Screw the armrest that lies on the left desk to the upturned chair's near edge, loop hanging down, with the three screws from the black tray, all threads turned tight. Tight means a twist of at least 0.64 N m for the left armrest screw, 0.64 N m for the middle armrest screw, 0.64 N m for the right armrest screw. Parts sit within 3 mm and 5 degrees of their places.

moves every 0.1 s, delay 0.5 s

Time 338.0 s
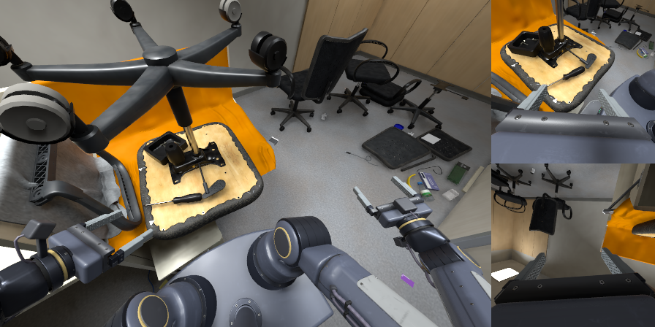C552 R600612323486521597405526481110e563559218 L427603287535561571590500456100e452540188 E474553

R431483525494481500500e509489518
R428487517493480499500e508489519
R423491510492479499500e508489520
R424496502491480498500e508490520
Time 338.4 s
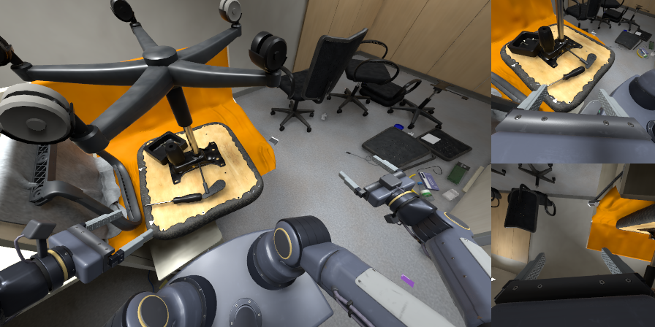C552 R583603336466524591412525461110e566554224 L427603287535561571590500456100e452540188 E474553

R426500495491481497500e507490520
R428503488490481496500e506490521
R435507481490482496500e505491520
R443509477491483495500e504492519
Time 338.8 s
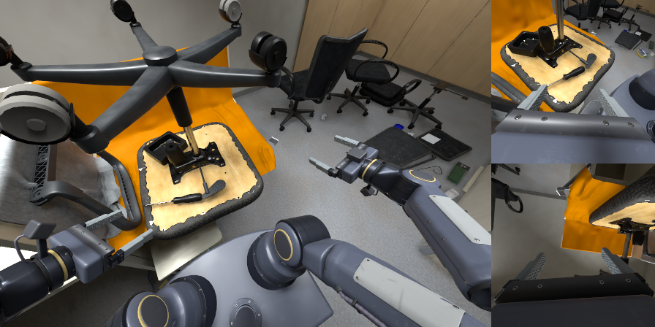C552 R553596346442533574427520434110e570549232 L427603287535561571590500456100e452540188 E474553

R451511475492485495500e504492517
R459511474493488495500e503494515
R467510475494490495500
R475508479495491496500
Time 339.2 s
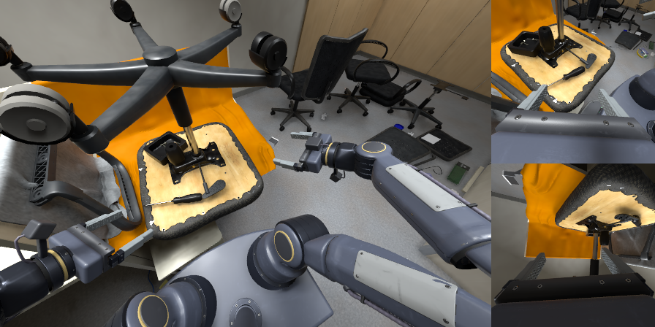C552 R521597343426546549450512414110e572545241 L427603287535561571590500456100e452540188 E474553

R483507484496493497500
R489505489497496498500
R495502494
R498500498500499500500
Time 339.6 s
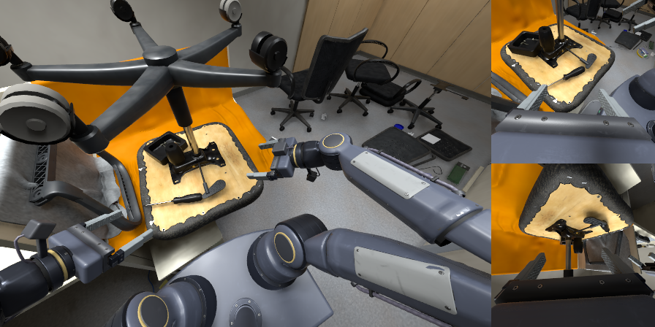C552 R500602331423557527470504405110e573542248 L427603287535561571590500456100e452540188 E474553

hold
hold
hold
hold
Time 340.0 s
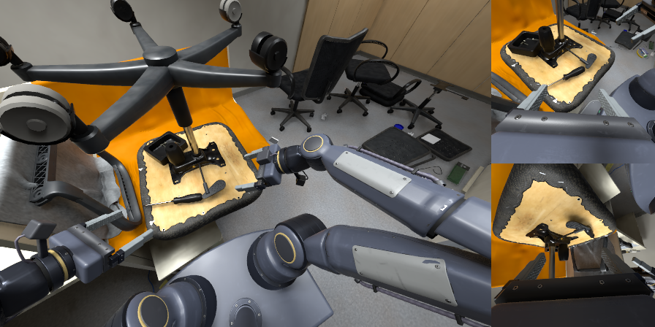C552 R494604325423562517478500402110e573541250 L427603287535561571590500456100e452540188 E474553

hold
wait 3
E504500
E524501
E555502
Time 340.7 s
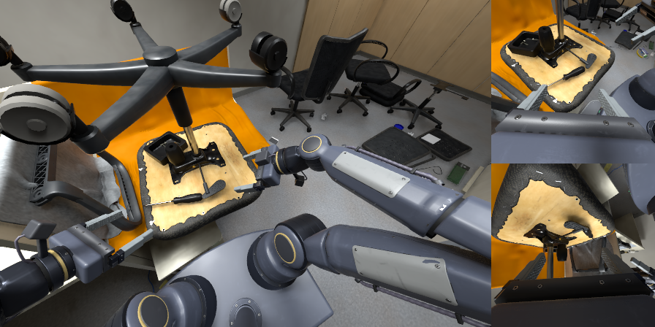C552 R493604325423562517478500402110e573540250 L427603287535561571590500456100e452540188 E474553

E586503
E605503
E605503
E583503
E550502
hold
